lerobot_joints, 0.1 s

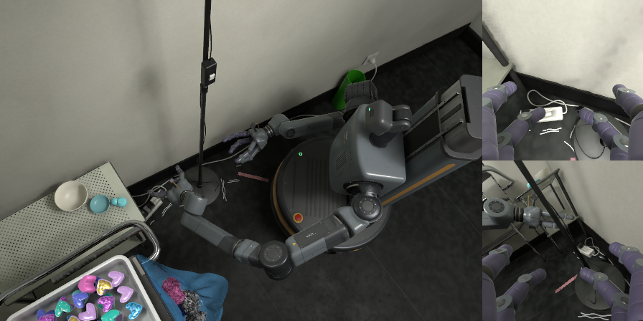R joints -35 20 -12 133 45 -23 82, 530 -88 350, 78 57 -24, 41 -77 -48, 150, tips 22 -87 176, 22 82 176, -22 37 176, -22 -37 176. L joints 81 39 -116 69 -57 11 -123, 818 92 310, 59 -46 -67, -62 -79 0, 150, tips 22 87 176, 22 -82 176, -22 -37 176, -22 37 176. Torso joints 137. Camera 600 606 1992, -6 -37 -93, -99 -10 11
{"right_j1.pos": -35.0, "right_j2.pos": 20.1, "right_j3.pos": -12.3, "right_j4.pos": 133.1, "right_j5.pos": 45.3, "right_j6.pos": -22.6, "right_j7.pos": 82.0, "right_grip.pos": 99, "right_thumb_x.pos": 22.1, "right_thumb_y.pos": -87.2, "right_thumb_z.pos": 175.6, "right_index_x.pos": 22.1, "right_index_y.pos": 81.9, "right_index_z.pos": 175.6, "right_middle_x.pos": -22.1, "right_middle_y.pos": 37.5, "right_middle_z.pos": 176.2, "right_ring_x.pos": -22.1, "right_ring_y.pos": -37.5, "right_ring_z.pos": 176.2, "left_j1.pos": 80.6, "left_j2.pos": 38.7, "left_j3.pos": -116.3, "left_j4.pos": 69.5, "left_j5.pos": -56.8, "left_j6.pos": 10.8, "left_j7.pos": -122.7, "left_grip.pos": 99, "left_thumb_x.pos": 22.1, "left_thumb_y.pos": 87.1, "left_thumb_z.pos": 175.9, "left_index_x.pos": 22.1, "left_index_y.pos": -81.7, "left_index_z.pos": 176.2, "left_middle_x.pos": -22.1, "left_middle_y.pos": -37.0, "left_middle_z.pos": 176.1, "left_ring_x.pos": -22.1, "left_ring_y.pos": 37.3, "left_ring_z.pos": 176.1, "t1.pos": 137.0}

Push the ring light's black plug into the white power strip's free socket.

{"right_j1.pos": -35.1, "right_j2.pos": 19.7, "right_j3.pos": -12.2, "right_j4.pos": 133.7, "right_j5.pos": 44.7, "right_j6.pos": -23.2, "right_j7.pos": 82.5, "right_grip.pos": 99, "right_thumb_x.pos": 22.1, "right_thumb_y.pos": -87.2, "right_thumb_z.pos": 175.7, "right_index_x.pos": 22.1, "right_index_y.pos": 82.0, "right_index_z.pos": 175.5, "right_middle_x.pos": -22.1, "right_middle_y.pos": 37.7, "right_middle_z.pos": 176.4, "right_ring_x.pos": -22.1, "right_ring_y.pos": -37.7, "right_ring_z.pos": 176.4, "left_j1.pos": 81.4, "left_j2.pos": 38.9, "left_j3.pos": -116.7, "left_j4.pos": 69.9, "left_j5.pos": -57.2, "left_j6.pos": 10.9, "left_j7.pos": -121.9, "left_grip.pos": 99, "left_thumb_x.pos": 22.1, "left_thumb_y.pos": 87.0, "left_thumb_z.pos": 175.9, "left_index_x.pos": 22.1, "left_index_y.pos": -81.6, "left_index_z.pos": 176.1, "left_middle_x.pos": -22.1, "left_middle_y.pos": -36.6, "left_middle_z.pos": 176.0, "left_ring_x.pos": -22.1, "left_ring_y.pos": 37.4, "left_ring_z.pos": 176.0, "t1.pos": 112.0}
